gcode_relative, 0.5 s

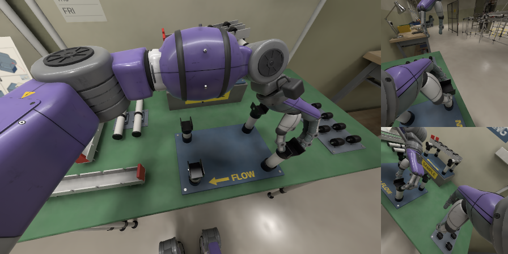R 249 -490 1097, 0 0 -100, 96 29 0, 28, tips 15 17 124, 15 76 126, 6 43 74, -10 40 66. L 272 -291 1001, -46 -1 -89, 1 100 -2, 31, tips 15 -23 124, 23 -69 125, 6 -69 125, -10 -43 56. Base. Head -11 52. Camera 168 -15 1278, 60 -12 -79, -20 -98 0

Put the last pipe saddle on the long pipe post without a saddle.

T1 G91 G1 X0.0 Y0.0 Z0.0 A0.0 B0.0 C0.0 S27.4
T2 G91 G1 X0.0 Y-0.1 Z-7.1 A0.0 B0.0 C0.0 S16.3
T2 M100 (thumb) 0.0 1.9 1.0
T2 M100 (index) 0.5 -1.3 0.5
